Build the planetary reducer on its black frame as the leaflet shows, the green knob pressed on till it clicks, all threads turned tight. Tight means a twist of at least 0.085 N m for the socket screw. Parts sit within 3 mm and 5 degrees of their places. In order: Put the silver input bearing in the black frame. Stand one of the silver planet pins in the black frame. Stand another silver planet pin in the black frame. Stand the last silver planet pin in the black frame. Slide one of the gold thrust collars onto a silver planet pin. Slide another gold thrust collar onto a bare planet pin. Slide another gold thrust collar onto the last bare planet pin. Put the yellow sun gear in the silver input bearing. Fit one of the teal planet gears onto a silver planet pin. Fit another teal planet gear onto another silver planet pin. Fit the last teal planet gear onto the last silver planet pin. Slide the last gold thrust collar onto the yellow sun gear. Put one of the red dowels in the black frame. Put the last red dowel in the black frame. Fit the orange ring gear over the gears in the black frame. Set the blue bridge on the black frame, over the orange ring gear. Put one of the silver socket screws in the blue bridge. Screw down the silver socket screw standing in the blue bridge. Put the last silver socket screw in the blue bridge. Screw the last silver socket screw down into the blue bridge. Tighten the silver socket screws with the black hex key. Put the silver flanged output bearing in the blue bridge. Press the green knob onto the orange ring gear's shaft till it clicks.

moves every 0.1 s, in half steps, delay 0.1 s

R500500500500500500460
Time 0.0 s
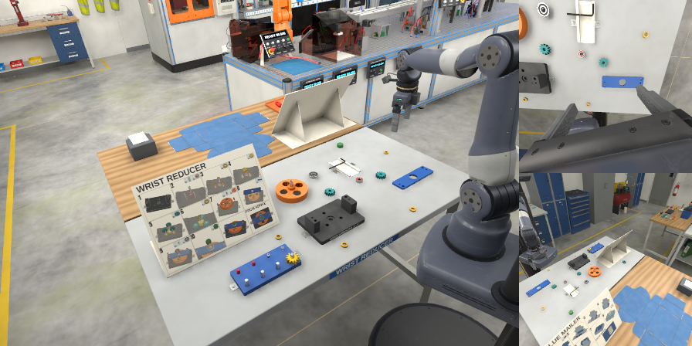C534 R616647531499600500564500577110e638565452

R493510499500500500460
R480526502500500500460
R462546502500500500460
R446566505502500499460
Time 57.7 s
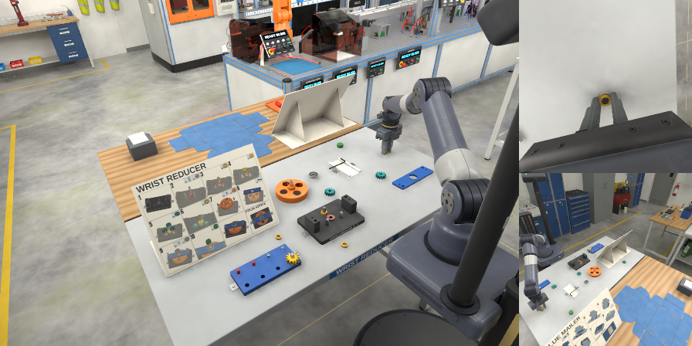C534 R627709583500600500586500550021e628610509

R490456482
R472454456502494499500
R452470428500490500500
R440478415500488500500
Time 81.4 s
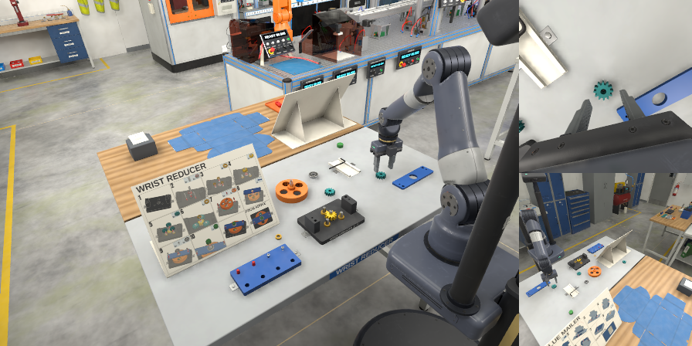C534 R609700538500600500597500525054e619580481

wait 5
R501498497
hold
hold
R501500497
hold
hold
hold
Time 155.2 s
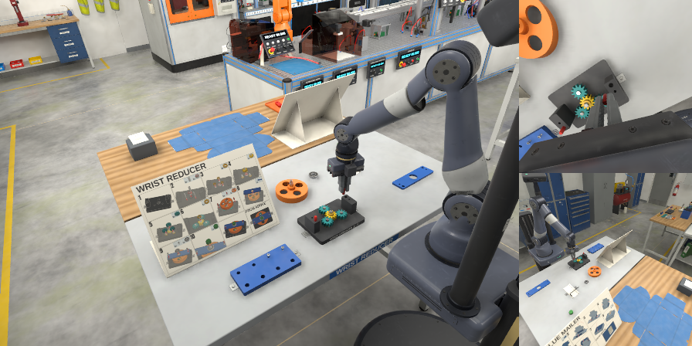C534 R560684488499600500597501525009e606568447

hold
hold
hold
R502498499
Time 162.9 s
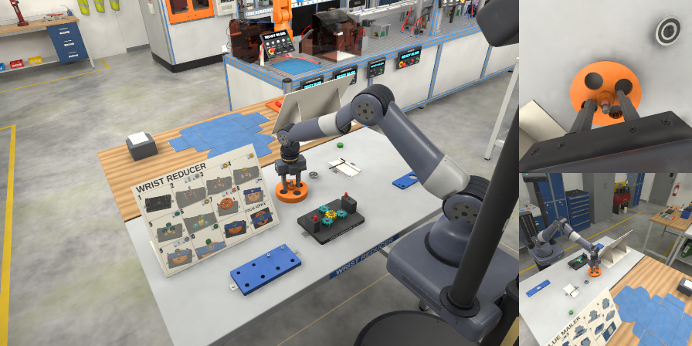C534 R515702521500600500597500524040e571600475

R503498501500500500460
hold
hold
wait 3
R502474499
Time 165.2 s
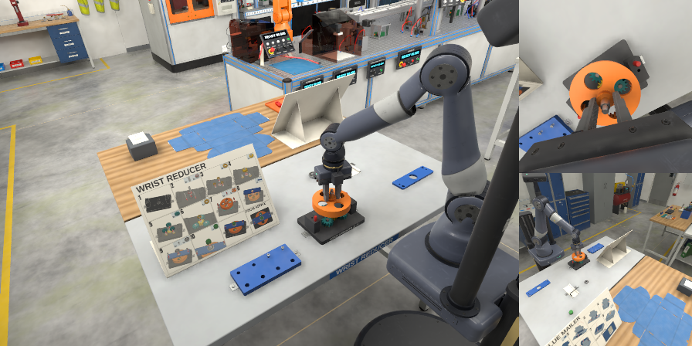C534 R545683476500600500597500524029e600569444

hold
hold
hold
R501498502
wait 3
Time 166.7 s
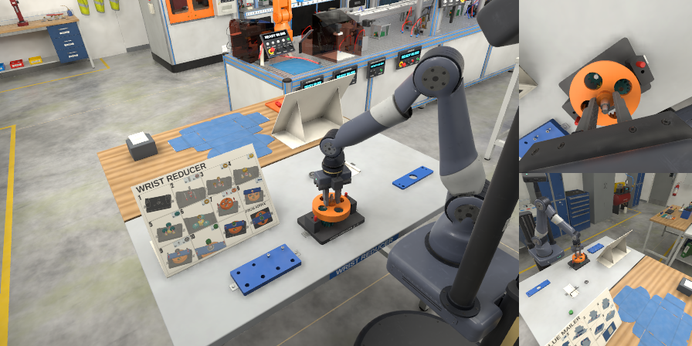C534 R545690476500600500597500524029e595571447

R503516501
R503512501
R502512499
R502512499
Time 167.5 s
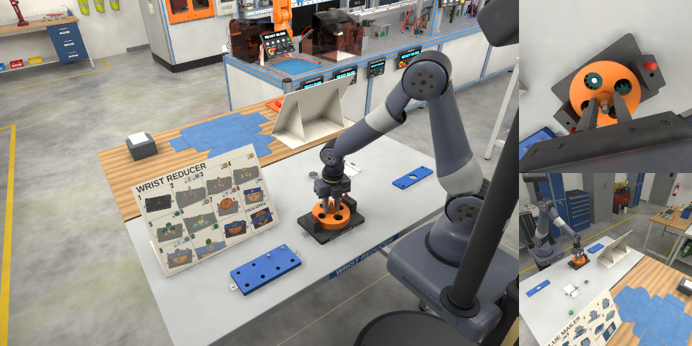C534 R545696476500600500597500524029e592573448

hold
R503502501500500500510
R503502501500500500508
R502502499
hold
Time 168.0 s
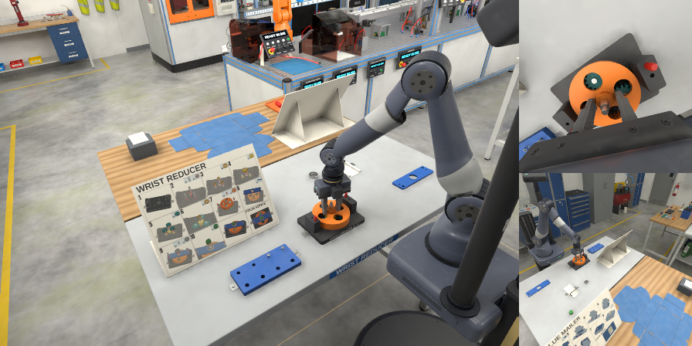C534 R545697476500600500597500524037e592573449

hold
hold
R504476503
R505452509500504500500
R516440533500512500500
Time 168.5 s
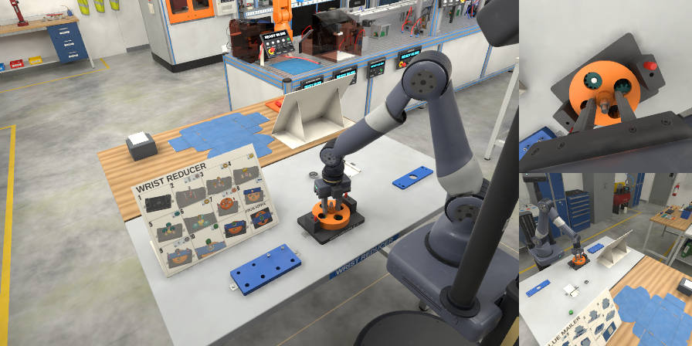C534 R545692476500600500597500523037e595571447

R527444558500520500500
R538470577500526500500
R548498588500530500531
R557514587502534499500
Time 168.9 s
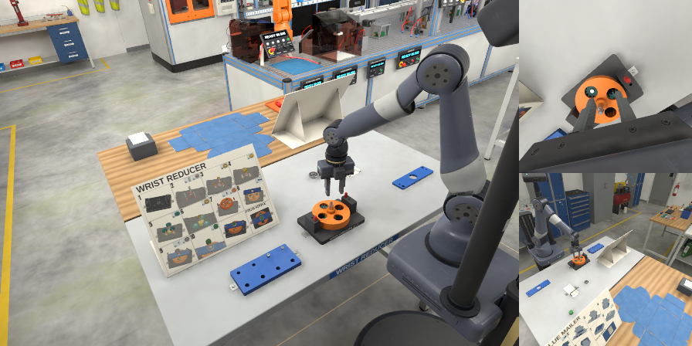C534 R553685492500600499600500504042e601570451

R567518580502534499500
R578520571502534499500
R585518560500534500500
R592518548500534500500
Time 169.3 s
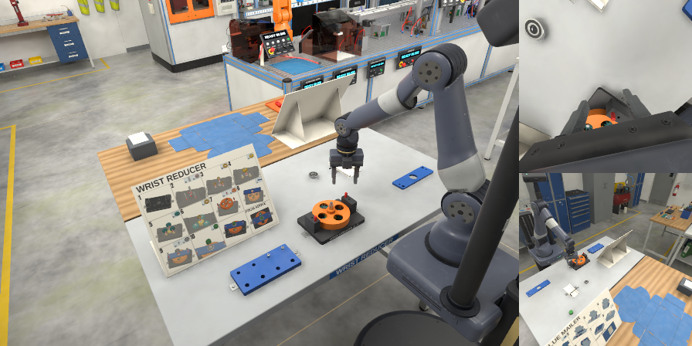C534 R566689507500600500598500482068e605572459

R597518540502534499500
R600518532502534499500
R602516528502532499500
R601516527502532499500
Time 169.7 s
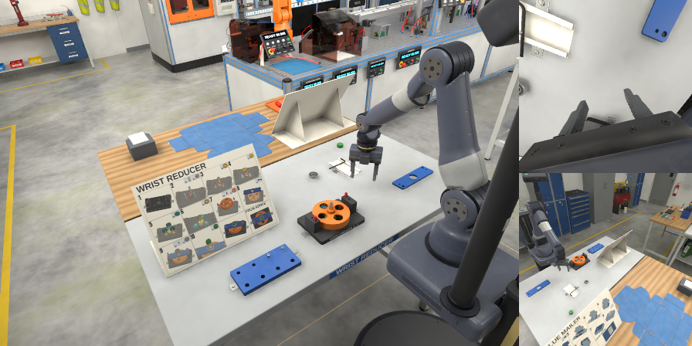C534 R588693516499600500590500457068e613572464

R602516528502532499500
R599516528499532498500
R601518527499532498500
R601518527502532499500
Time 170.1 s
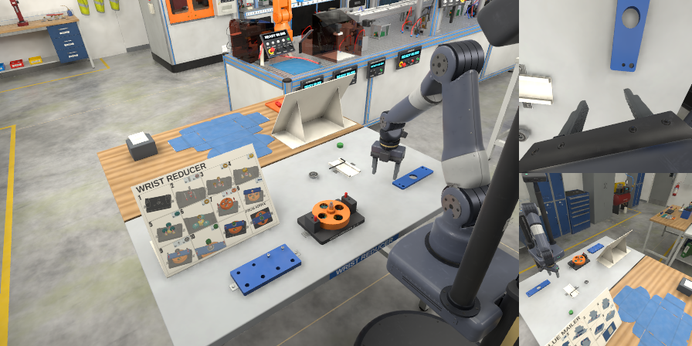C534 R610696522500600499577500436068e621574470

R599516528502532499500
R595516528499530498500
R587514525499528498500
R565510519502520499500
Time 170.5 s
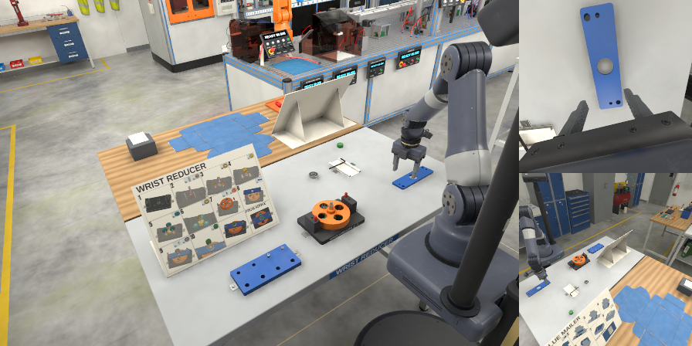C534 R631700529500600499560500420068e631577476

R545508512502514499500
R521504505
R507500501
hold
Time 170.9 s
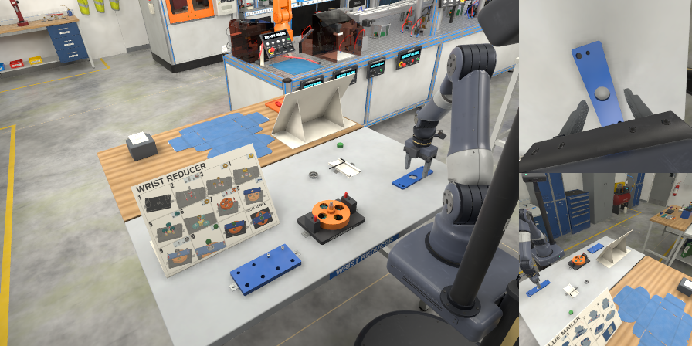C534 R639702531500600500553500415068e634578477

hold
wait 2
R497500499
hold
hold
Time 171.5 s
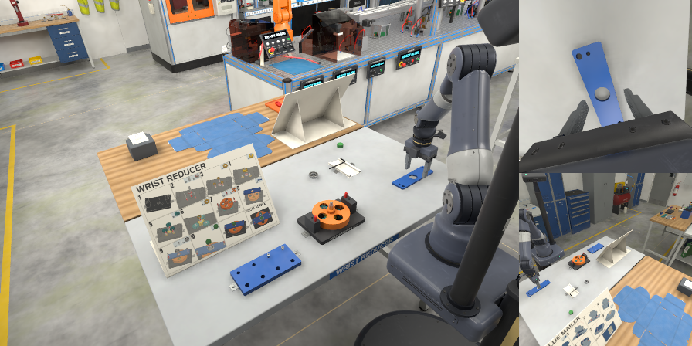C534 R639702531500600500553500415068e633578477

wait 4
R497516504
R496532509
R497534506
R499528503
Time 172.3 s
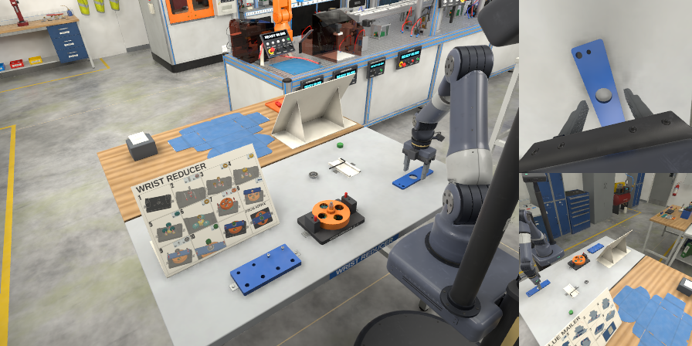C534 R638706533500600500553500415068e633581482

R499516498
hold
hold
R502498499500500500460
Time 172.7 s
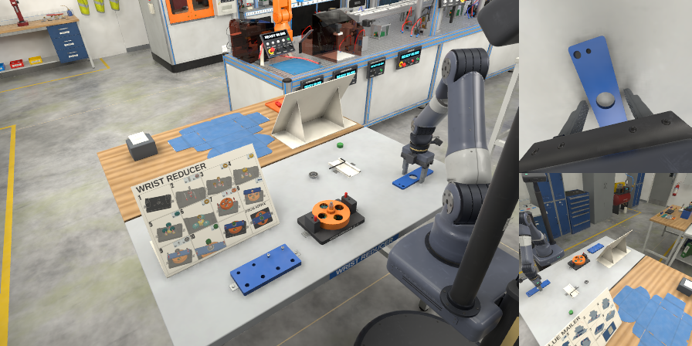C534 R638709533500600500553500415068e634582483

R502498499500500500460
R500500500500500500460
R500500500500500500460
R500500500500500500490
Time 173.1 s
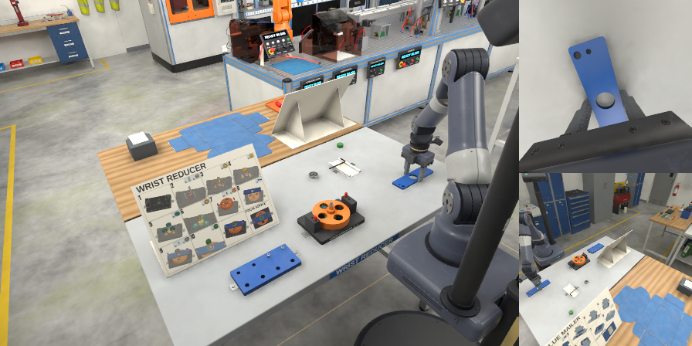C534 R638709533500600500553500415054e634582483

R499500498500500500490
R499500498500500500490
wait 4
R499478498
R493454495
R473436483
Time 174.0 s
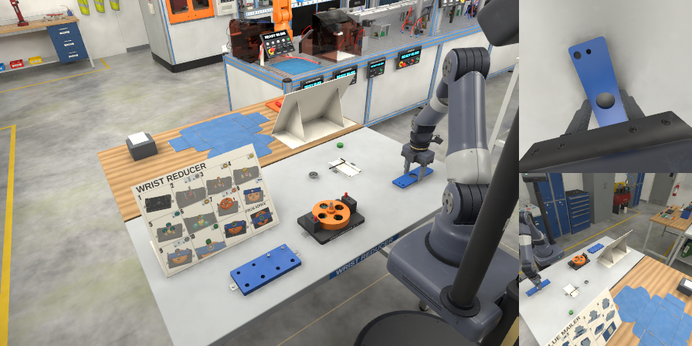C534 R637703532500600500553500415054e633580480

R449434469
R430448456
R418468449500502500500
R412476448
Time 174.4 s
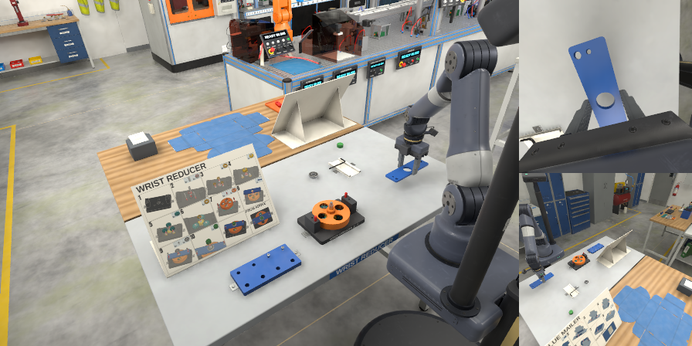C534 R623694524500600500552500415054e626572467

R411478446
R414478447
R411478446
R412480448
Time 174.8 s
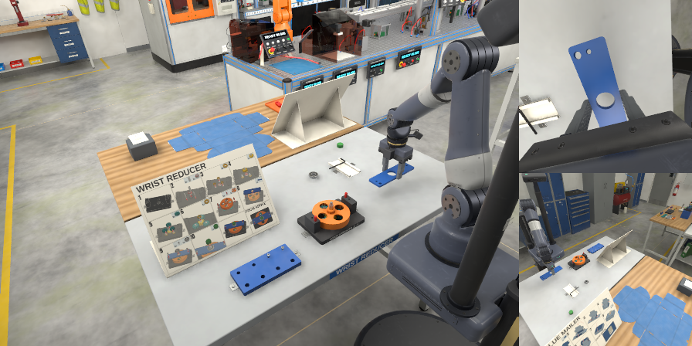C534 R604689512501600500552500415054e620568457

R411480446501502502500
R415478449
R413478450
R410480449
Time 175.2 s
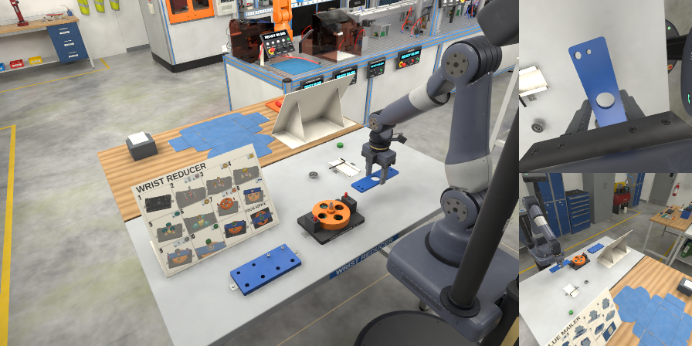C534 R585685500500600501551500414054e615566448

R409480447498502501500
R413478450
R413478450
R412478448
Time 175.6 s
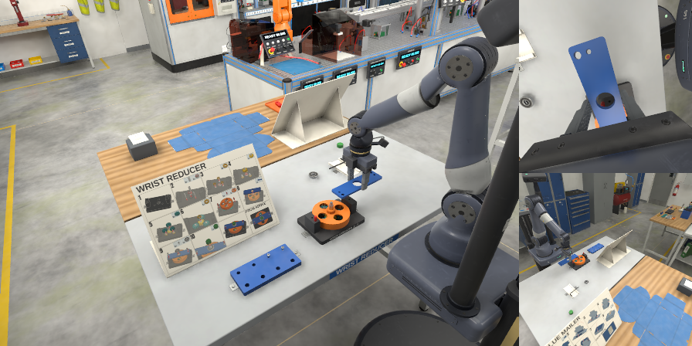C534 R565680488501600500551500414054e611566444

R412482448
R417492452501502502500
R428506460
R457520476
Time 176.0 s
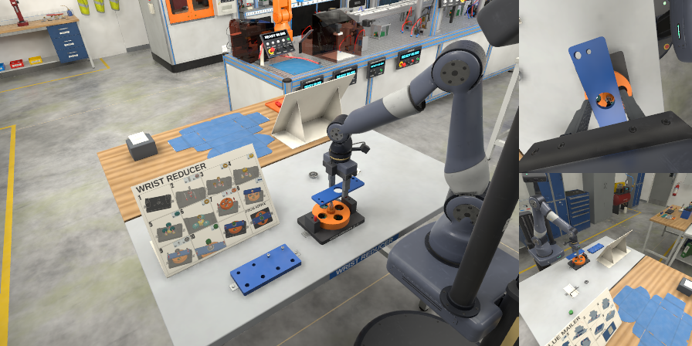C534 R548679477501600501550500413054e604567442

R482528492
R497520499
R500506500
hold
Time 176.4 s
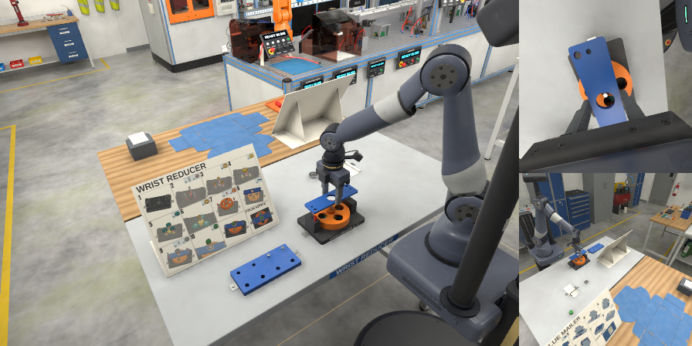C534 R545683476500600500550500413054e600569444

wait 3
R504498500
R505498502
hold
hold
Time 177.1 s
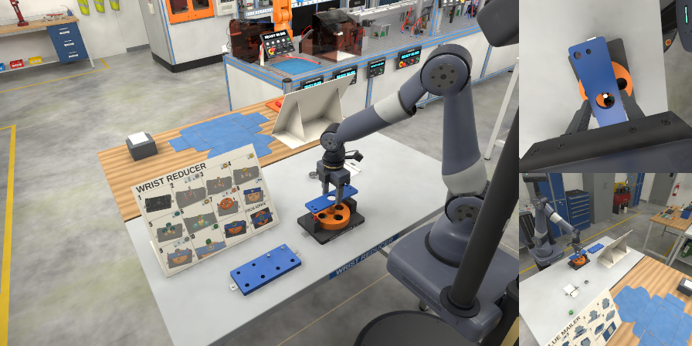C534 R545683476500600500550500413054e600569444

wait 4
R502512499
R500526500
R500526500
R503520501
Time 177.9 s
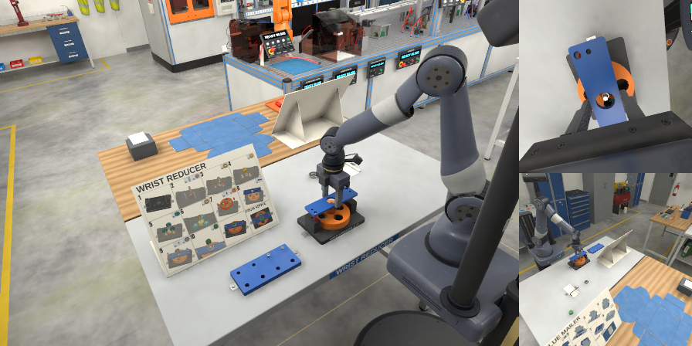C534 R545688476500600500550500413054e598570445

R503516501
R502516499
R502518499
R502518499
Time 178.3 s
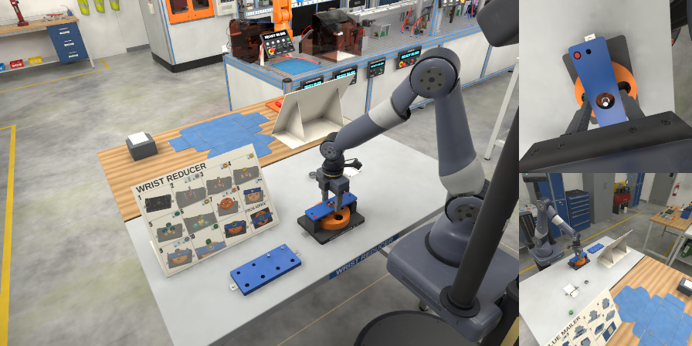C534 R545692476500600500550500413054e595571447

R503512501
hold
hold
R503502501500500500510
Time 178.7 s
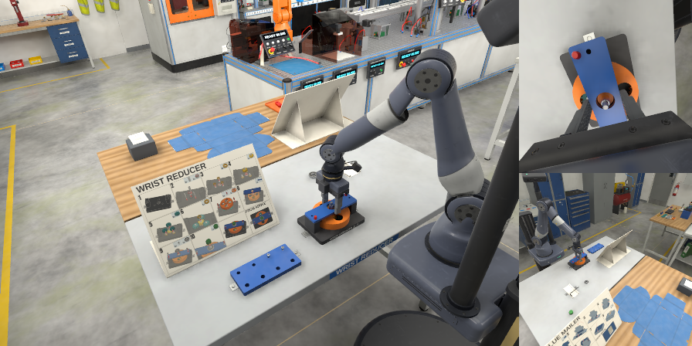C534 R545693476500600500550500413054e594572447

R503502501500500500507
hold
hold
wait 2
R501476497500498500500
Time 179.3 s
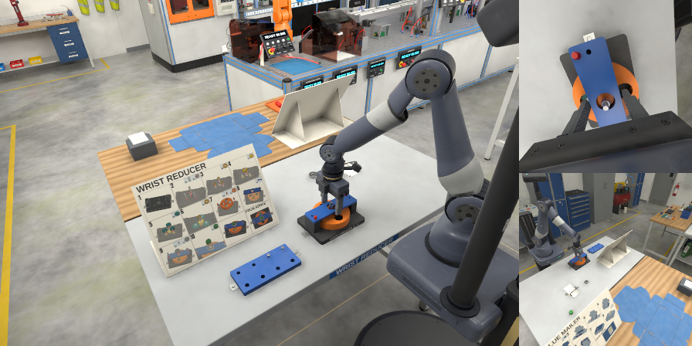C534 R545694476500600500550500413061e594572448

R501454493500496500500
R499450473500484500500
R495460453500472500500
R492482440500468500500
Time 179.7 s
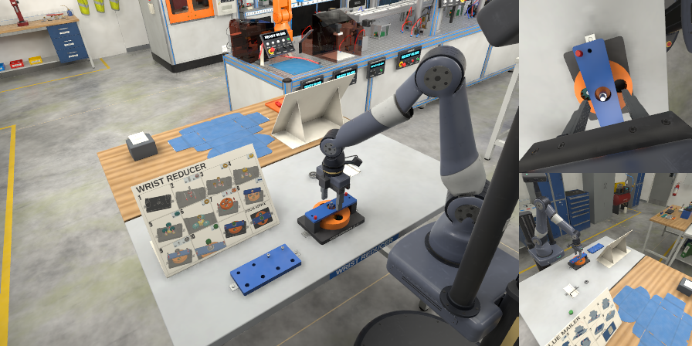C534 R545685472500600500557500418061e600568442

R493502438500466500463
R488512440498464501500
R483512443498464501500
R476512452500464500500
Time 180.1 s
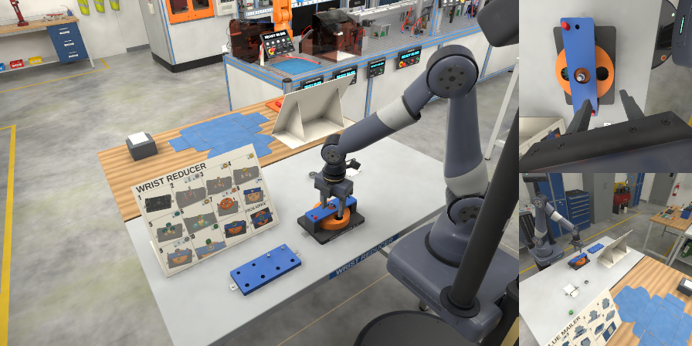C534 R542685458500600500577500436044e599568437

R468512458500464500500
R460512465498464501500
R454510470498464501500
R449510478498464501500
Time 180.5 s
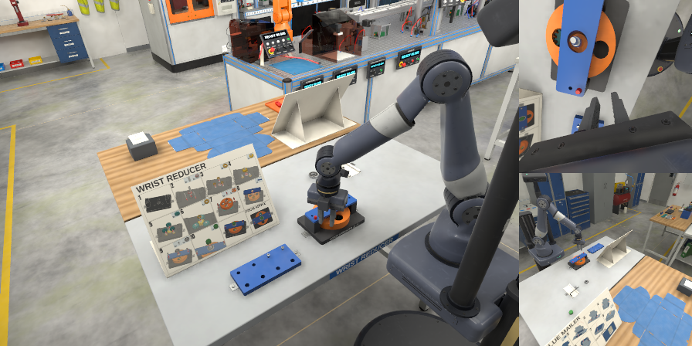C534 R534688449500600500591500459024e592571436

R443512483500464500500
R439512485500464500500
R438510486500464500500
R437510489498464501500
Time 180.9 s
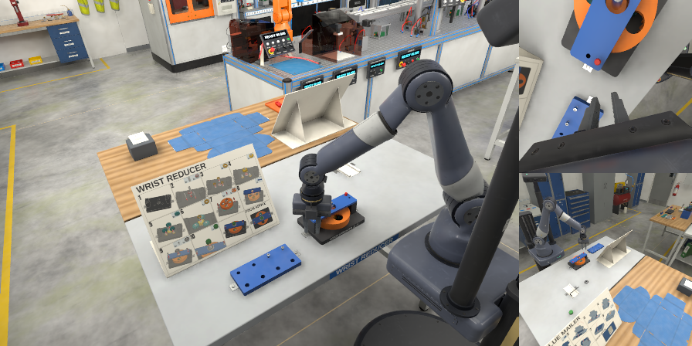C534 R521691445500600500599500486024e581576435

R439512488498464501500
R438512486500464500500
R438510486500464500500
R439510488500464500500
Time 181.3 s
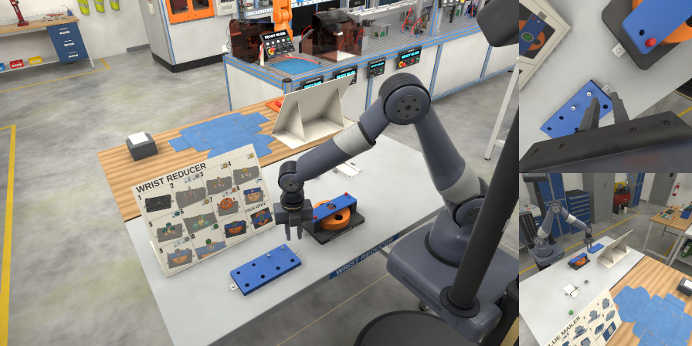C534 R507694442501600500599499514024e571583434

R437512489498464501500
R440510490499466503500
R449508489501470502500
R460506490500476500500
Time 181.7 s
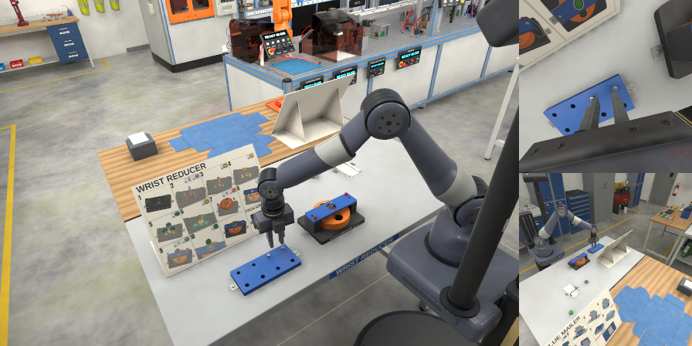C534 R493696439500600500592500540024e562591433

R474504494500486500500
R489500497501494502500
hold
hold
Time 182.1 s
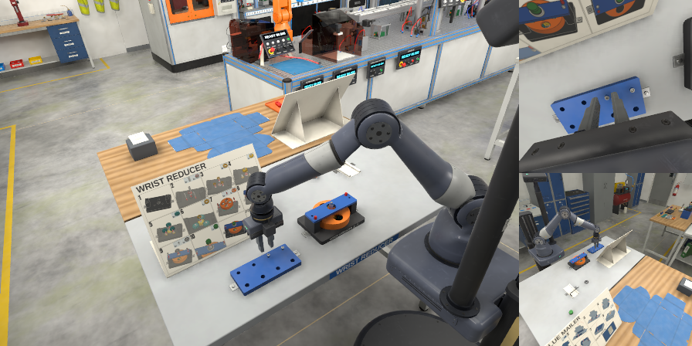C534 R488697438500600500587500549024e560593433

R501500502
hold
hold
hold
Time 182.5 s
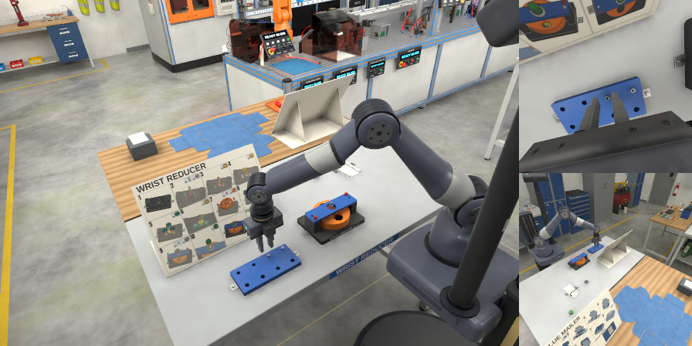C534 R488697438500600500588500548024e560594433

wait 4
R505514497
R509530495
R507532496
R504526498
R502514499
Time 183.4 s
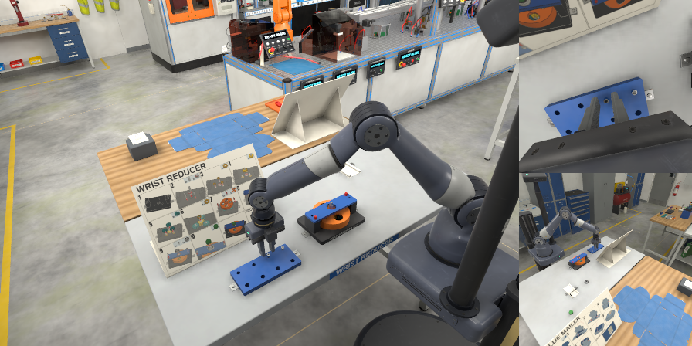C534 R489703437500600501588500548024e558596433

hold
hold
R503498501498498501476
hold
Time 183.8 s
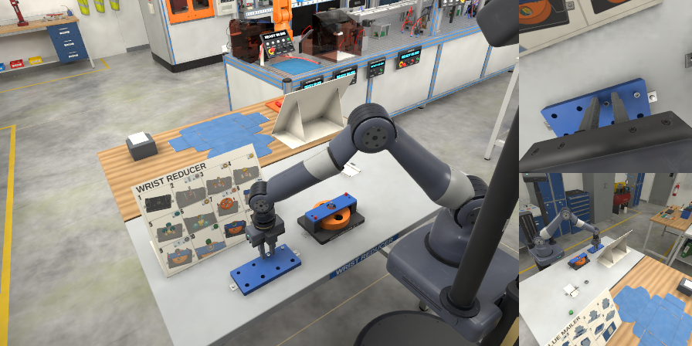C534 R489704437500600500587500549021e558596433

R503498501500500500500
R502498499
hold
hold
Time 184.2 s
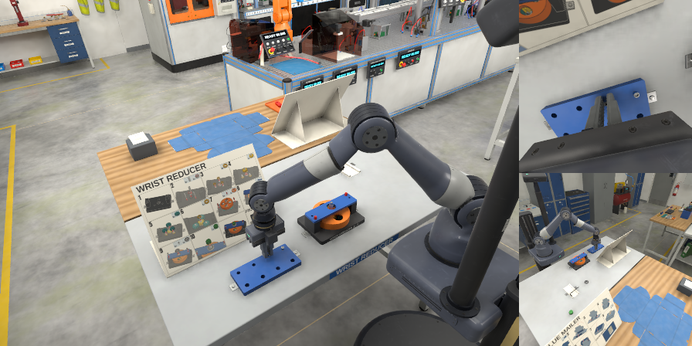C534 R489704437500600500587500549009e558596433

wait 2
R501478502
R501456506500498500500
R499454532500486500500
R499464557499472498500
R503474564499466498500
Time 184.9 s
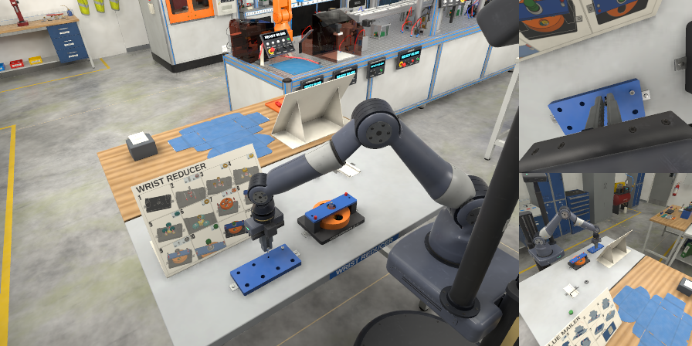C534 R489697442500600500583500555009e560593436

R510480560500466500500
R523482554500466500500
R534480545500466500500
R545480537500464500500
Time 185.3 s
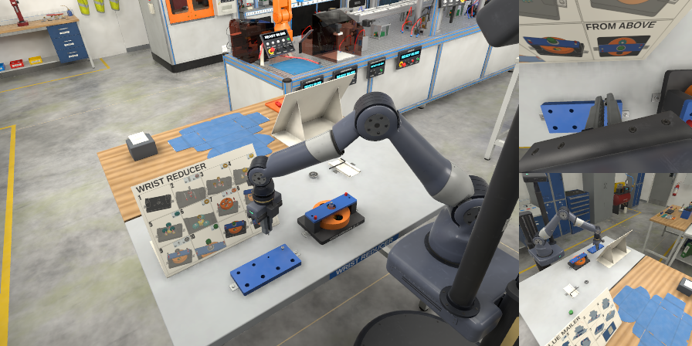C534 R491692455500600499566500575009e564590441

R556480531500464500500
R565482524500466500500
R573482517502466499500
R578482514502464499500
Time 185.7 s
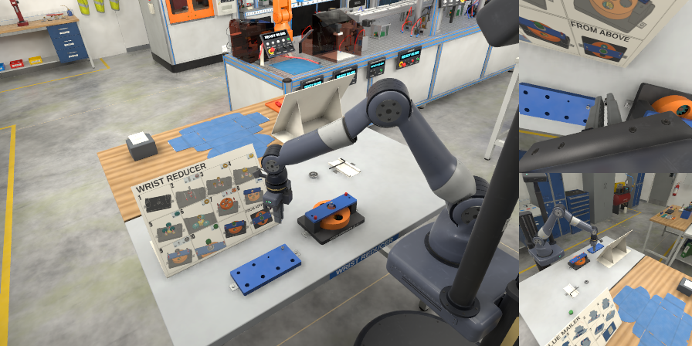C534 R504688462500600500543500590009e574582443

R577480512500464500500
R576480513499468498500
R566484512499472498500
R550488509500478500500
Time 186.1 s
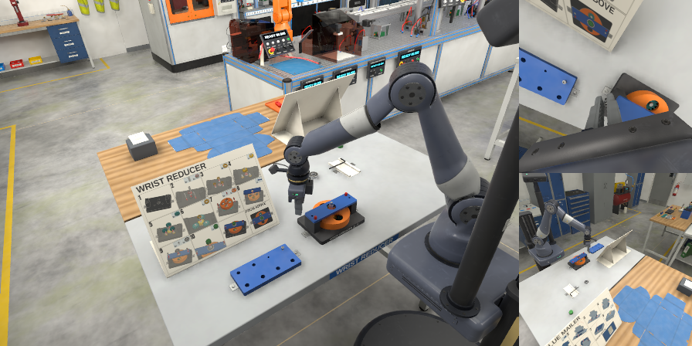C534 R520685465500600500519500598009e586575443

R535492506500484500500
R520496503
hold
hold
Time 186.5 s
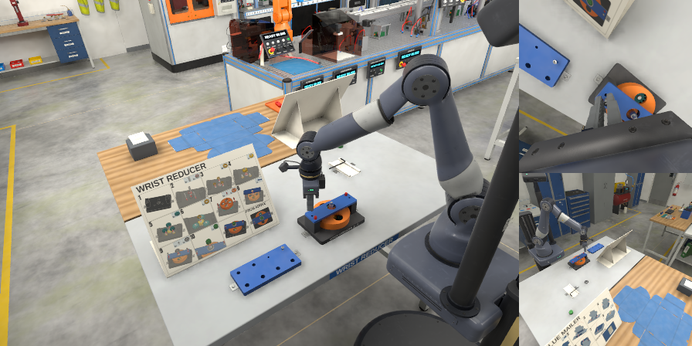C534 R526683466500600500509500600009e589573442

hold
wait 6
R504514500
R504528498
R502526499
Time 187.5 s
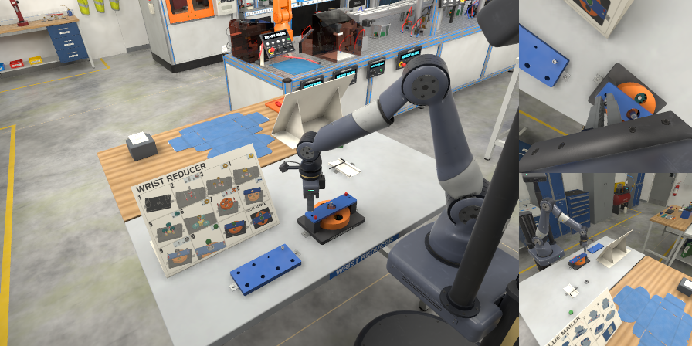C534 R526686466500600500509500600009e587574443

R502518499
R504514500
R504512500
R503506501
